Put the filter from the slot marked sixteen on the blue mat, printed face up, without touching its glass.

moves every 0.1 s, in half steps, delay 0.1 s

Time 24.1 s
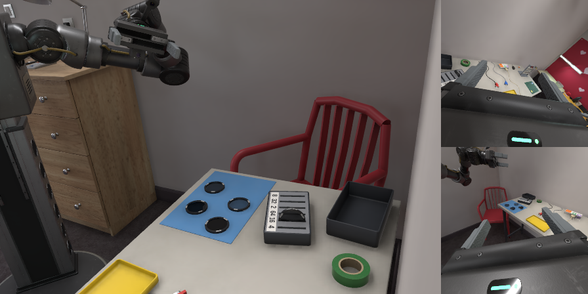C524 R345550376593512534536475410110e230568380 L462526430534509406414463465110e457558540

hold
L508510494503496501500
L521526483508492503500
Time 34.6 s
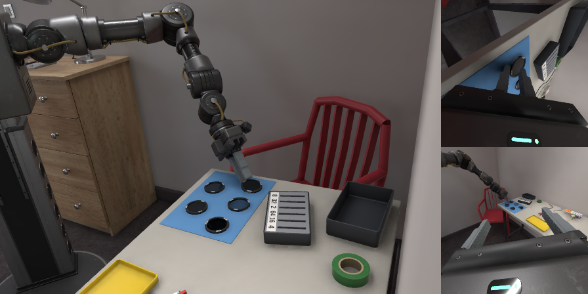C524 R345550376593512534536475410110e230568380 L506618447534572440535431437020e465526534

L493476517
L488458521
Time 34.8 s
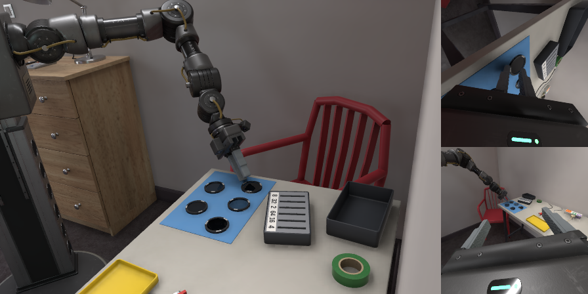C524 R345550376593512534536475410110e230568380 L505616448534572440535431437020e466524534

L482436531
L477424540
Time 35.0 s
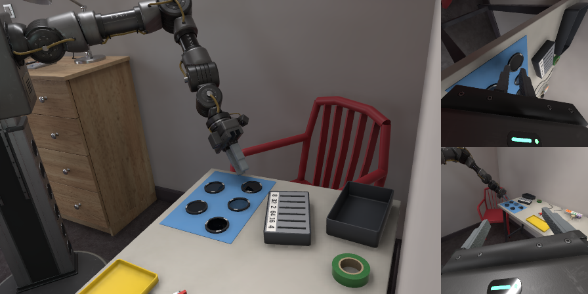C524 R346550376593512534536475410110e230568380 L504612451534572440535431437020e465517532

L479422539
L481434534500500500540
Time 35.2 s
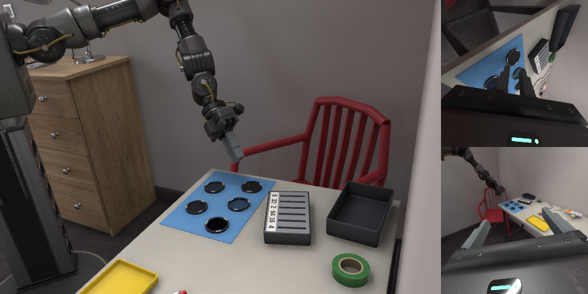C524 R345550376593512534536475410110e230568380 L502604455534572440535431437020e464505531

L485454525500500500540
L491470518500500500540
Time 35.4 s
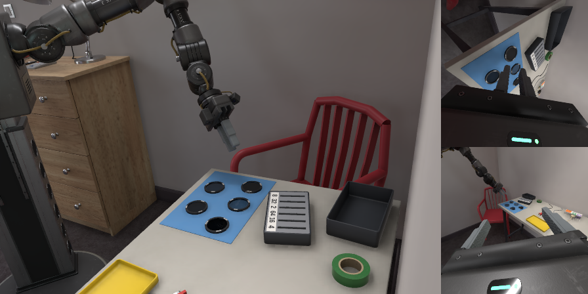C524 R345550376593512534536475410110e230568380 L500598458535572440535431437020e462496530

L497486508500502500540
L501494502500502500527
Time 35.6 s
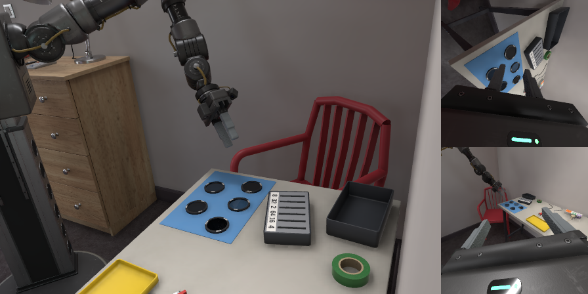C524 R345550376593512534536475410110e230568380 L499595459535572440535431437046e460492530

L500500500
hold
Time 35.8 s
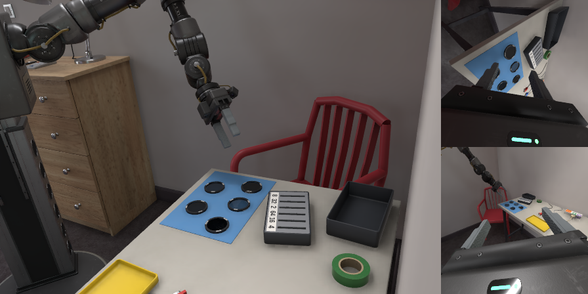C524 R345550376593512534536475410110e230568380 L499595459534572440535431437066e460491531

hold
hold
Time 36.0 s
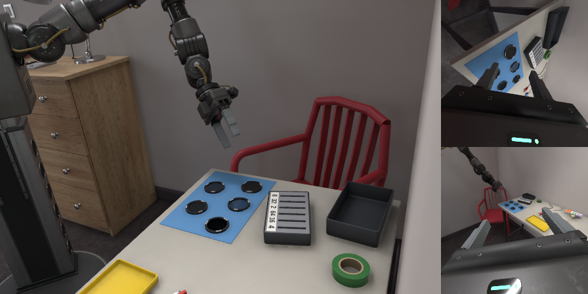C524 R345550376593512534536475410110e230568380 L499595460534572440535431437066e460491531

hold
hold
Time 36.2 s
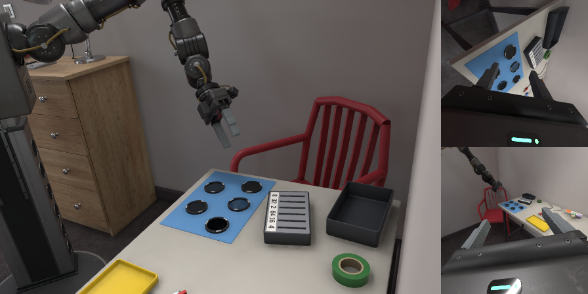C524 R345550376593512534536475410110e230568380 L499595460534572440535431437066e460491531

hold
hold
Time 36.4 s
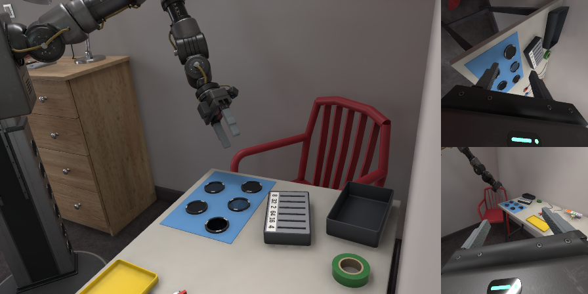C524 R345550376593512534536475410110e230568380 L499595460534572440535431437066e460491531

hold
hold
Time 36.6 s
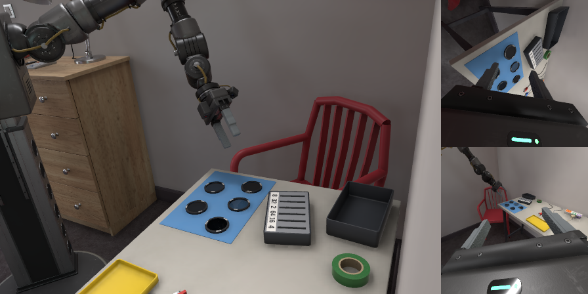C524 R345550376593512534536475410110e230568380 L499595460534572440535431437066e460491531

done
